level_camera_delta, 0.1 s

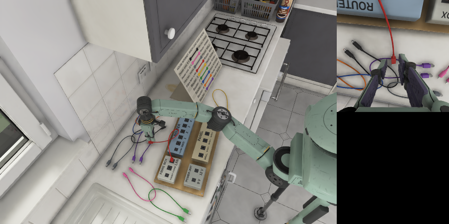R -153 1116 716, 3 100 0, -24 0 -97, 26. Base. Camera 1197, -5 79 61, 100 6 0

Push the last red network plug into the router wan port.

R500507500500500500500 B500500500
